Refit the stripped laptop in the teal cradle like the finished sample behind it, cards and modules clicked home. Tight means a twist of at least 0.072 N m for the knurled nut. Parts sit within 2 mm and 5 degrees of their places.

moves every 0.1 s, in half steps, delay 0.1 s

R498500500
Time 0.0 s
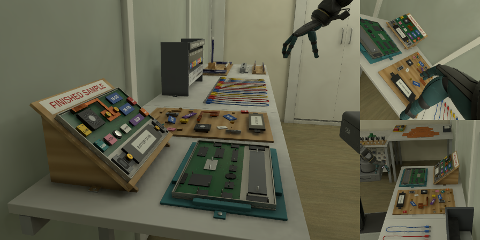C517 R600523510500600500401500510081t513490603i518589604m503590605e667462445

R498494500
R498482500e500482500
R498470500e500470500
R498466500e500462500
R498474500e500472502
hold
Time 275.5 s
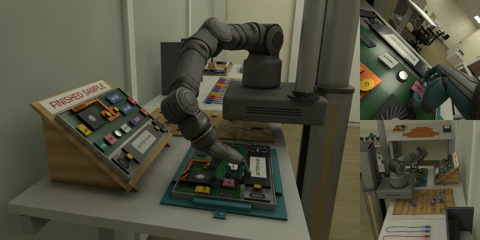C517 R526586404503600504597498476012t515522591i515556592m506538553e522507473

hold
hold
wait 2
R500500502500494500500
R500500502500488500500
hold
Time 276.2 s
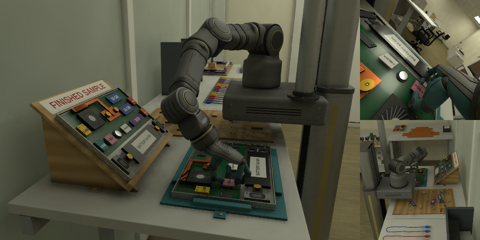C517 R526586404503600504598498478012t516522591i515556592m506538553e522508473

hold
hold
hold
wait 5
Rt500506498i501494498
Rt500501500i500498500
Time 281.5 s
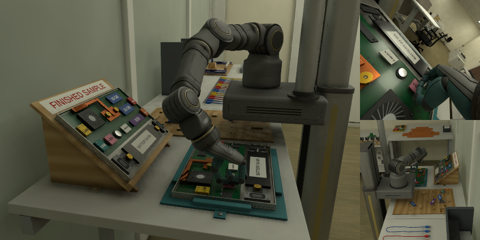C517 R526586403501600500598499481000t515533588i517542588m505536558e522508473

Rm500500497
hold
Rm500500497
hold
Rm500500498
Rm500501498
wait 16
R498514504
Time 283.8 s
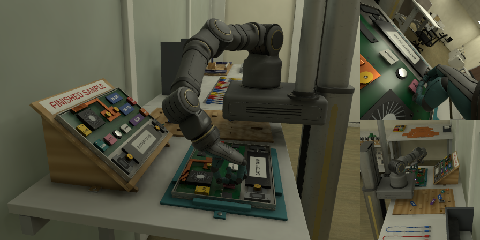C517 R526586403501600500598499481000t515533588i517542588m505537553e522508472

R498506504t501508497i501495498m500500501
R496498504t500498501i499505502m500498503
R498490504t500490503i498513503m500498506
R498482504500498502500t500488504i498515503m500500507
R500474504500496500500t500489504i498514503
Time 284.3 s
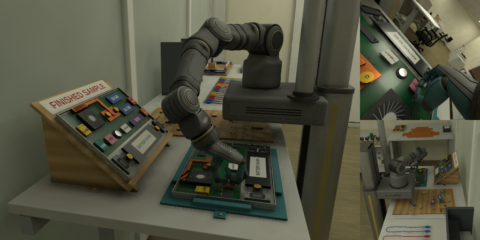C517 R526585403501600500598499481005t515526590i515553591m505536559e522507473

R499462508500494500500t500495501i499506501m500501503
R496454519500494500500t500499499i500501500m500500502
R492450539i500498500
R489452566498504500500
R483462598500514500500
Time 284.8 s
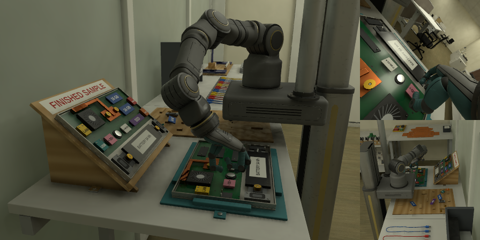C517 R525577407500600500599500484012t514522591i514557592m505536562e519499478

R478476631500524500500
R475488658500532500500
R473494676500540498500
R472496686502544498500
R473498690502548498500
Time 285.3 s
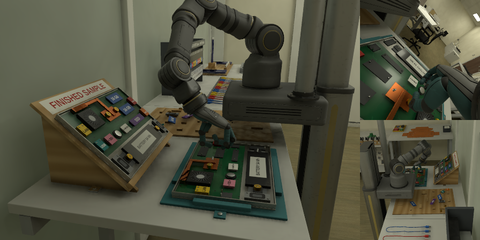C517 R520574435500600499593500464012t514522590i514557592m505536562e513482504

R473498690502552500500
R473498690502556500500
R473498690502560498500
R473498690502564498500
R473498690502572498500
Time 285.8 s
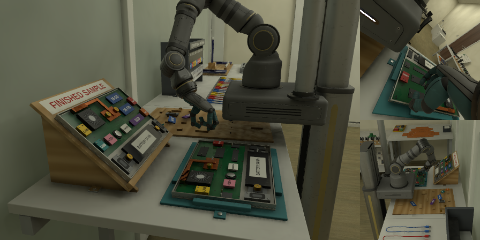C517 R515573471500600499574500433012t514522590i514557592m505536562e521470533

R472496688502578500500
R470498688502584500500e605464597
R470498688502590500500e607470581
R470498688500596500500e606478569
R470498688500600500500
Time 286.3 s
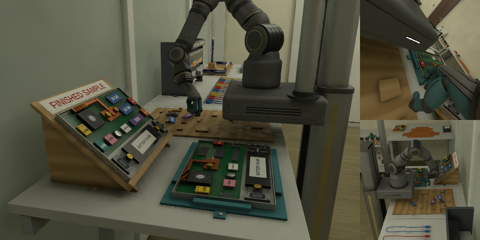C517 R509573506500600500528500404012t514522590i514557592m505536562e541464552

R470496688500604500500
R471498690502606500500
R471498690502608500500
R470498688502608500500
R470498684500606500500
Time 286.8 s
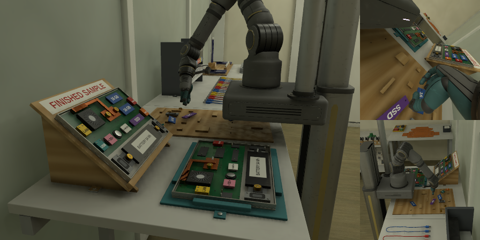C517 R503572542500600500460500409012t514522590i514557592m505536562e557463560

R471496678500600500500
R475498660500590500500
R481498635500576500500
R485498598502556500500
R489498568502540500500
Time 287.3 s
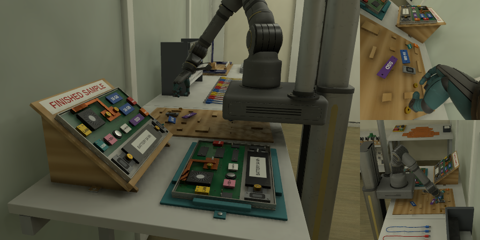C517 R499572571500600499416500445012t514522590i514557592m505536562e564465564

R492498539
hold
hold
R498500502500502500500
hold
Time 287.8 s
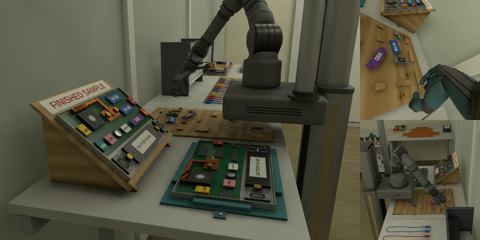C517 R498572576500600500411500454012t514522590i514557592m505536562e564466565

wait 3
R500502498
hold
hold
R498500498
hold
hold
R500508500
R500516500
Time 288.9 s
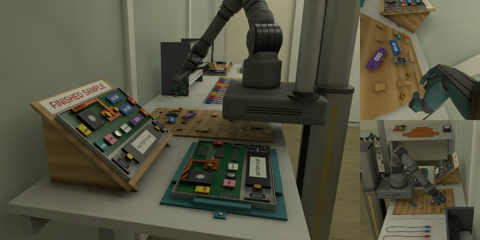C517 R498572576500600500411500454012t514522590i514557592m505536562e564466565

R500532500
R500544500
R500554500500502500500
R500558500
R498556498
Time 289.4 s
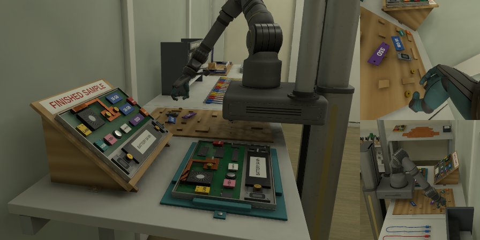C517 R498580576500600500411500454012t514522590i514557592m505536562e563472570

R498550498
R498540500
R500530500
hold
hold
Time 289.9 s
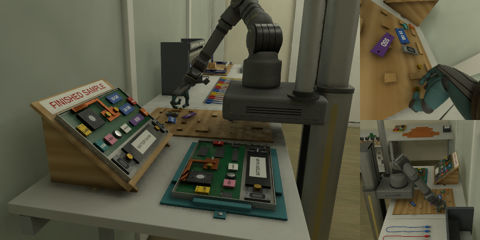C517 R498588576500600500411500455012t514522590i514557592m505536562e563478573

R500504500
hold
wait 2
Rt500504500i501495500
hold
Ri501495500
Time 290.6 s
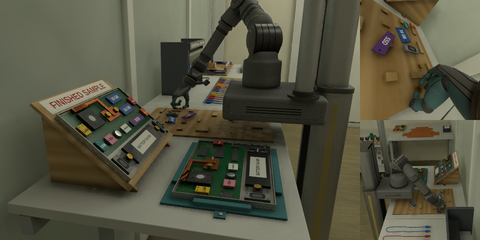C517 R498588576500600500411500455008t515525591i515553592m505536562e563478574

Rt500502500i500495500
Rt500502500i500495500
Rt500498499i500499499
Rt500501498i501497497m500500499
Rt501504498i501496497m500500497
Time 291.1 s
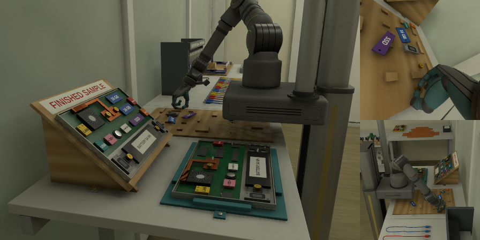C517 R498588576500600500411500455006t514525590i515550591m505536562e563478574

hold
Ri500496499m500500497
Rt500504499m500500497
hold
Rm500500497
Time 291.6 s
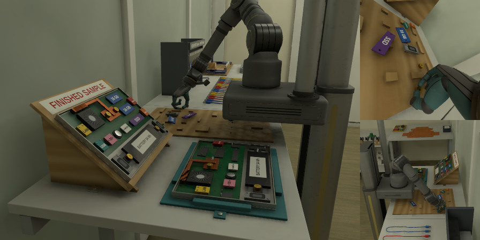C517 R498588576500600500411500455005t515525590i515549592m505536557e563478574

hold
hold
R498492500m500501498
R498482498500500498500
R499466494502498496500
R500454486501494492500
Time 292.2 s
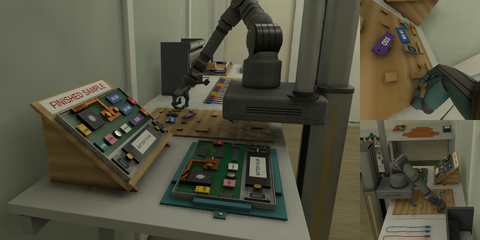C517 R498587576500600500411500455005t515526590i515549592m505537554e562476572

R504448465501484490500
R508450441501470488500
R514462404500452486500
R518476375498438484500t500504498i501496498
R523486347496424482500m500500499e444468450
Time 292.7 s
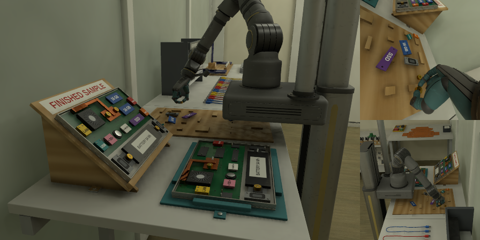C517 R500578566507600502420507441005t515526590i515549592m505537554e558467564

R528492330494414483500t500505498e436478451
R529494320490408483500t500504499
R530496316488406483500
R532496313486406485500t501504498i501495497
R532496313485406488500t501506497i501494497
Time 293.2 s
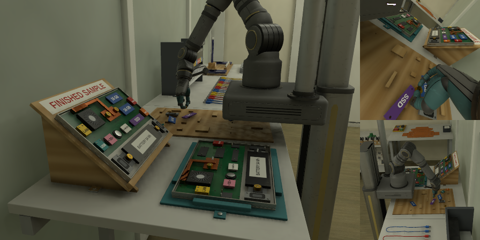C517 R504577533516599504465509407005t514526591i515549592m505537553e545464555

R534494313483408492500t501505498i501495498
R534494313481408494500t500504498i500496498
R534494313482408498500
R534496313480406500500
R534496313480406504500t500506498i501494497
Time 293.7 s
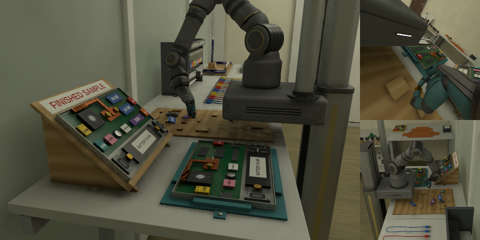C517 R510576498518598505526500403005t515526590i515550592m505537553e528469545

R536494313481406506500i501493496
R536494313481408510500t501507497
R536494315481408512500t501509496i501492495e436548360
R535494323483412514500i502492495
R532496335485418514500t501511495i502490495
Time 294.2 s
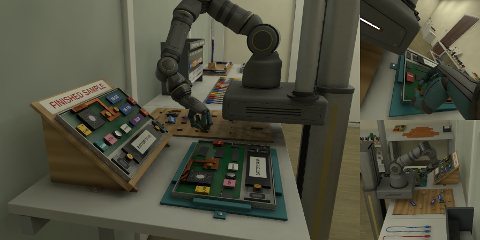C517 R516576462511599502577493437005t514526590i515549592m505537553e513478523

R529500362489432513500
R524508391492446515500
R516520428493462513500
R511532457495476513500
R506534481
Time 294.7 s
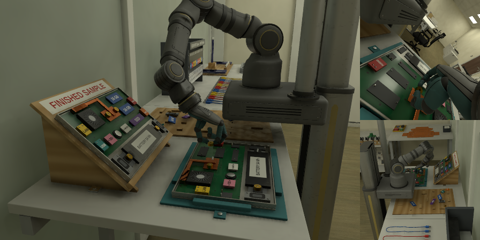C517 R520577438502600499596498473005t514526590i515549592m505537553e511486503

R503530494499496506500t502509496i502491495
R500520498t502506498i501494497
Rt501505498i500495497
Rt501505498
hold
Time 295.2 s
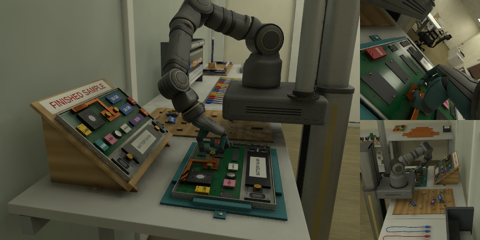C517 R520582437499600498597501476005t515525591i515549592m505537553e511488501

hold
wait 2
R500498504
hold
hold
R500498504
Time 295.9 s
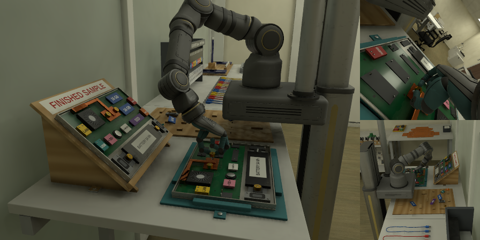C517 R520582437499600498597501476005t515525591i515549592m505537553e511488501

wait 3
R500498502
R500498502496500502500
R502500504494500505500
R502502504
R500506504
R500510502
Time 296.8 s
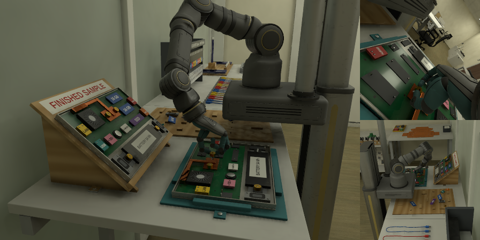C517 R521582437497600496597502476005t515525591i515549592m505537553e511487502

R500512502
R500512502
R500510502
R500508502
R500504502t500506498
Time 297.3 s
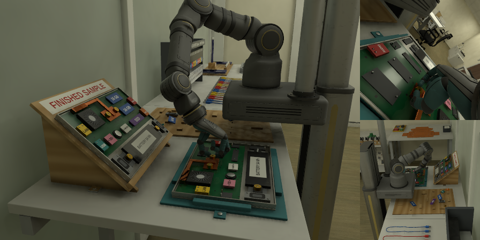C517 R521584437497600496597502476005t515525591i515549592m505537553e511488502

R500498502t500507497i501494497
Rt500508497i501493497
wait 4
Rt500506497i501494497
Rt500505498i501495498
hold
hold
Rt501504498i501497498m500500501
Rt500498500i500504500m500500502
Rt499497500i501505500
Rt496498500i504504500m500500502
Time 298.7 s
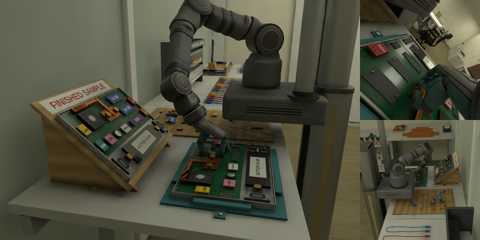C517 R521584437497600496597502476007t515525591i516550592m505537554e511488502

Rt492500500i507500500m500500502
Rt491502500i508497500
Rt493503500i505496500m500500502
Rt499505499i501494499
Rt504508498i496492497
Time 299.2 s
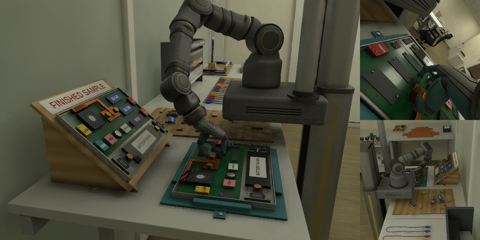C517 R521584437497600496597502476006t505525591i524550592m505537557e511488502

Rt506510497i494490496
Rt507507498i496493497m500500501
Rt507507498
Ri496495497
Rt508507497
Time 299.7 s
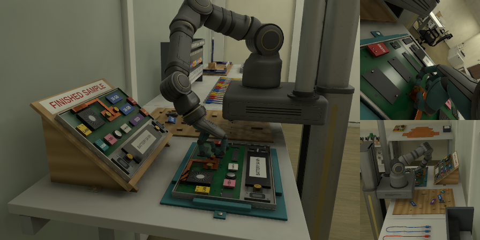C517 R521584437497600496597502476002t507527591i522545592m505537558e511488502

Rt508508496i496495496
Rt507508496i497494496
Rt507509496
hold
hold
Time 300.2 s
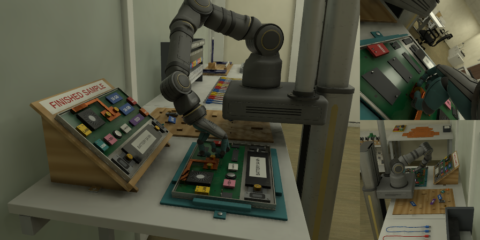C517 R521584437497600496597502476005t514525591i516549593m505537558e511488502

Rt502500499i499501499
R500502504t502498499i499504499
Ri499505499
Rt498498500i502504500
Rt493500500i506501500
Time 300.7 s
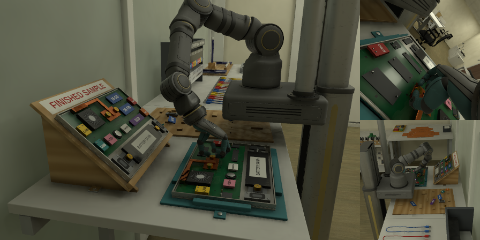C517 R521584437497600496597502476009t516524590i515553592m505537558e511488502

Rt490501500i509498500
Rt490502500i507496500
Rt495504500i503495500
Rt502507499i498492498
Rt506510498i495490497
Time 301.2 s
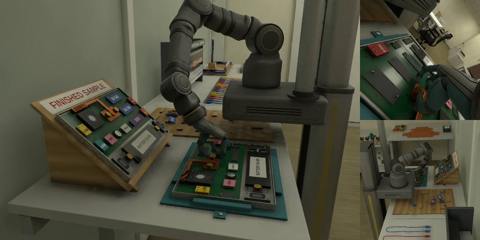C517 R521584437497600496597502476005t505526591i524549592m505537558e511488502

Rt508508498i495492497
hold
hold
Rt506507497i496495496
Rt506507496
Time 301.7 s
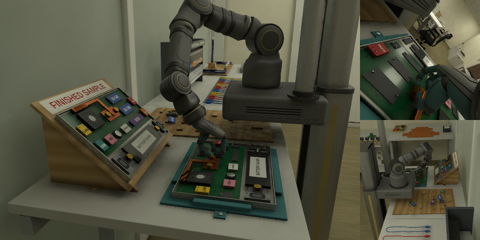C517 R520584437497600496597502476001t509527591i521545592m505537558e511488502

Rt507508496
Ri498494496
Rt506509496
hold
Rt502500500i498501500
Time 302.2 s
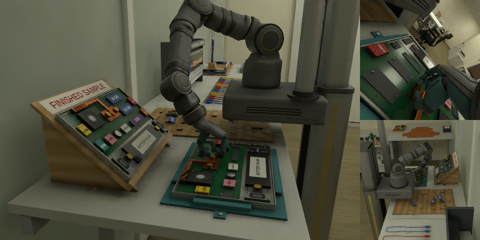C517 R521584437497600496597502476005t514526591i517548593m505537558e511488502

Rt501499500i498503500
Rt501497500i498505500
Rt499498500i500504500
Rt495499500i504502500
Rt491501500i508499500
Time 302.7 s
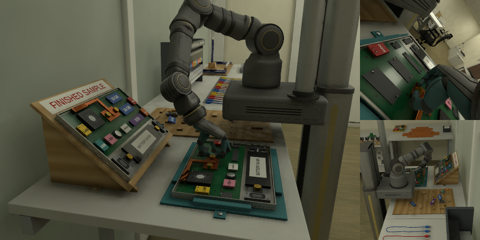C517 R521584437497600496597502476009t515523591i515553593m505537558e511488502

Rt490502500i509497500
Rt493503499i505496499
Rt499506499i500494498
Rt505509498i496491497
Rt507510497i495490496
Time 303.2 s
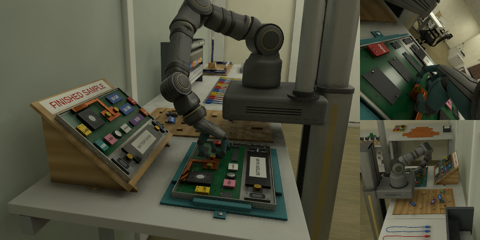C517 R521584437497600496597502476003t505526591i523547592m505537558e511488502

Rt507507498i496494497
hold
Rt507507498
Rt507507497
Ri497495496
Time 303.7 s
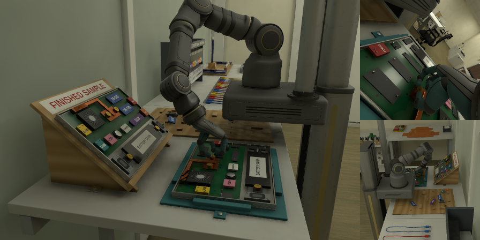C517 R520584437497600496597502476002t509527591i520546592m505537558e511488502

Rt507508496i497494496
Ri497494496
Rt506509496
hold
Rt501499500i499502500
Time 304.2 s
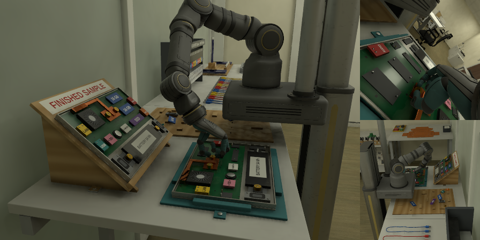C517 R521584437497600496597502476004t515526591i515548593m505537558e511488502

Rt501497500i500505500
Rt500497500
Rt497498500i503503500
Rt492500500i506500500
Rt489502500i509497500
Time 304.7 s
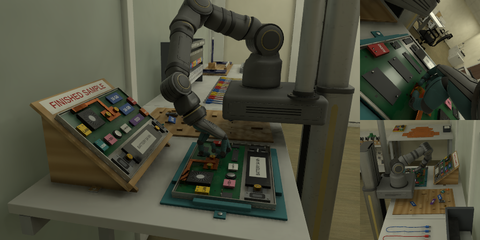C517 R521584437497600496597502476010t514523591i517553593m505537558e511488502

Ri506496500
Rt497504500i502495499
Rt503508498i497492497
Rt506511497i495490496
Rt507508498
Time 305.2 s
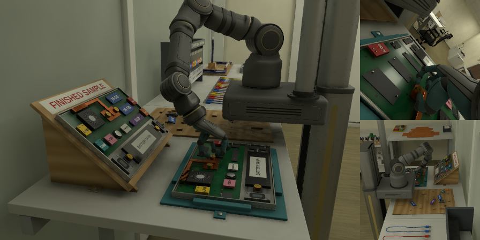C517 R520584437497600496597502476002t506527591i522545591m505537558e511488502

Rt507507498
Rt507507497i496495497
Ri496495496
Rt507507496i496495496
Rt507508496
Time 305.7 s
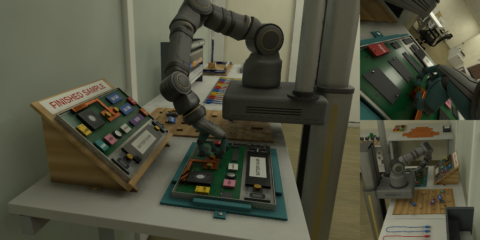C517 R520584437497600496597502476003t510527591i521546592m505537558e511488502

Rt507508496i497494496
hold
Ri498493496
Rt502500500i498501500
Rt502498500i498504500
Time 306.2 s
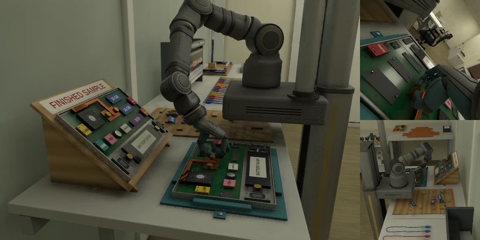C517 R521584437497600496597502476005t515526591i516548593m505537558e511488502

Rt501497500i499505500
Rt499498500i501504500
Rt494499500i505501500
Rt491501500i509498500
Rt490502500i508497500
